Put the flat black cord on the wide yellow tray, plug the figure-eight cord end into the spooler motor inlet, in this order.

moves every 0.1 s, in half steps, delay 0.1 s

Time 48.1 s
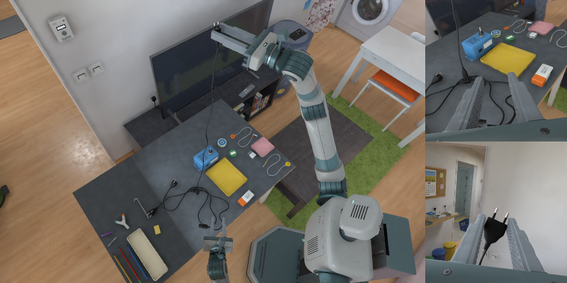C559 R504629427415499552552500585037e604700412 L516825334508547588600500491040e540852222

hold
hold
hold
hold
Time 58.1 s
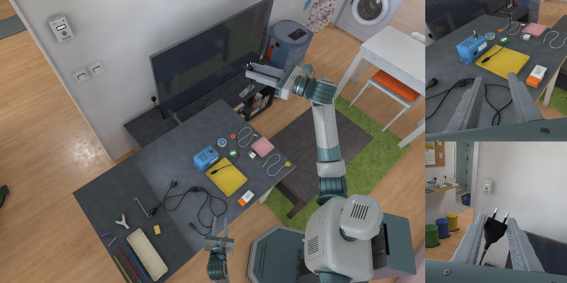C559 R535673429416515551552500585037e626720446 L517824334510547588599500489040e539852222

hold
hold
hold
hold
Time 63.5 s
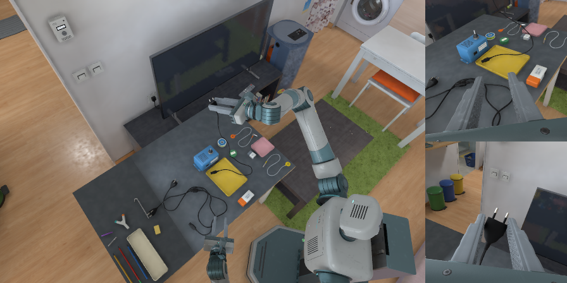C559 R504719428422540548552500585037e608733448 L517824334510547588599500489040e539852222

hold
hold
R504498499
hold
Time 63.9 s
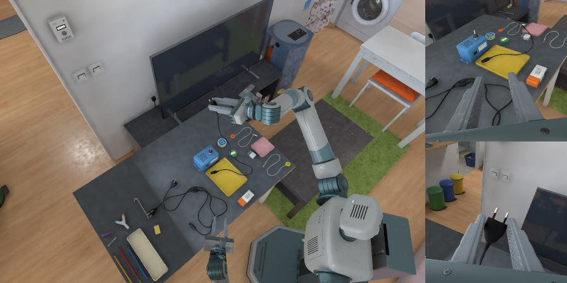C559 R504719428422540548552500585037e608733448 L517824334510547588599500489040e539852222

hold
hold
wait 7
R500490483500506500500
R497482465501512502500e473468464
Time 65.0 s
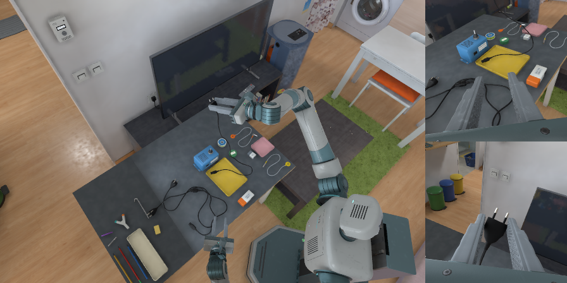C559 R504719428422540548552500585037e608733448 L517824334510547588599500489040e539852222

R492470441501520504500
R489462423504526505500
R486458411504530505500e436428398
R486456411505530507500e447416388
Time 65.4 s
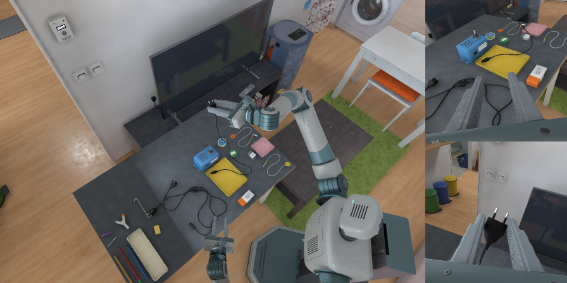C559 R502716422426539554559500581037e603727442 L517824334510547588599500489040e539852222

R490460420504528505500e466416393
R494468436504522505500e483426408
R499478460e492450436
hold
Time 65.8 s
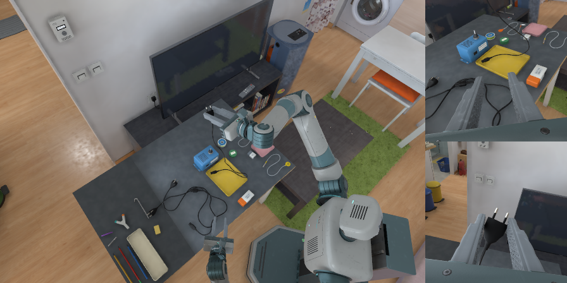C559 R500711409434536566570500571037e596715426 L517824334510547588599500489040e539852222

hold
hold
hold
hold
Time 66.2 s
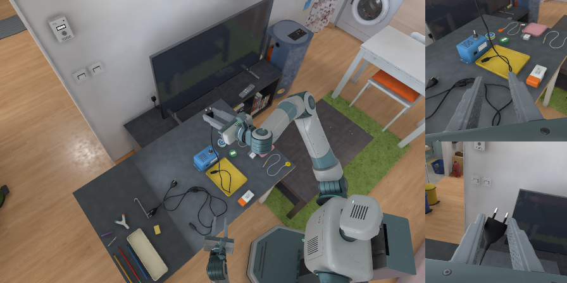C559 R499709407435535568572500569037e596711422 L517824334510547588599500489040e539852222

hold
hold
hold
hold
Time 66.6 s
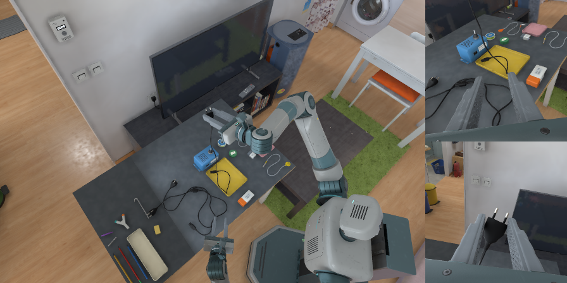C559 R499709407435535568572500569037e596711422 L517824334510547588599500489040e539852222

hold
hold
hold
hold
